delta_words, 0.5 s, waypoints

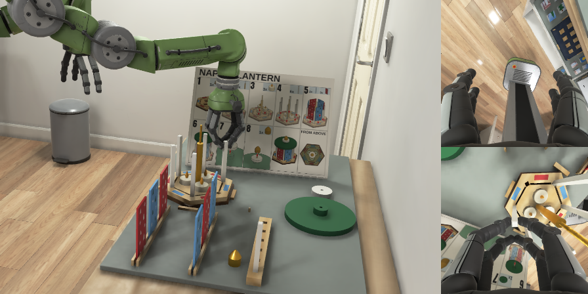R 42 512 1319, 0 100 0, -94 0 -35, 6, tips 18 -10 147, 18 12 147, -18 6 146, -18 -7 146. L -386 436 1523, 0 100 0, 66 0 -75, 126, tips 18 74 147, 18 -74 147, -18 -74 147, -18 74 147. Base. Camera 657, 3 37 93, 100 -7 0

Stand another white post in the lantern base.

R down 2 tipaway 0 open 17t500491500i500509500m500511500r500490500 L right 0 B500500500
